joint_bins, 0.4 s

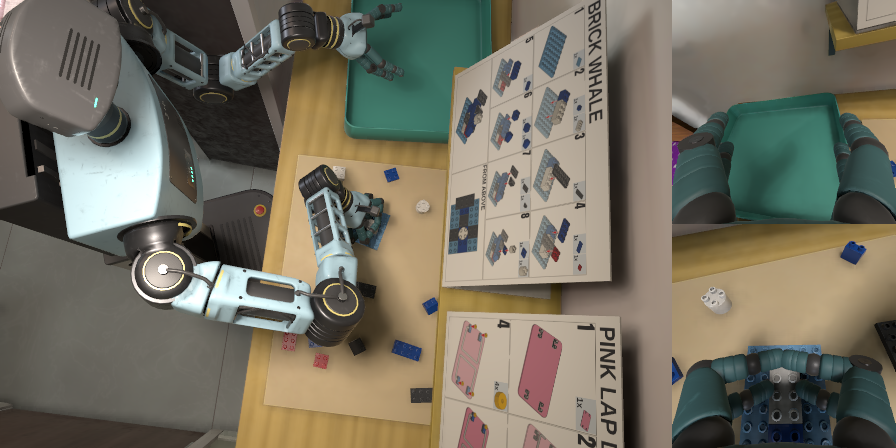R joints 75 31 -114 109 -147 91 41, 461 -173 39, 51 -39 -76, -61 -79 0, 0, tips 19 -5 104, 19 4 102, -19 19 107, -19 -17 107. L joints 17 3 -14 124 -5 -79 82, 575 155 278, 88 -7 -47, -22 -93 -28, 112, tips 19 66 131, 19 -66 131, -19 -66 131, -19 66 131. Torso joints 731. Base. Camera 308 -390 1147, 5 22 -97, 96 -27 -1

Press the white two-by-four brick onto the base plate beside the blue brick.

128 128 128 127 128 128 128 6 128 117 136 128 143 140 128 142 142 128 113 142 128 128 128 128 128 128 128 255 128 128 128 128 128 128 128 128 128 128 128 128 128 128 128 128
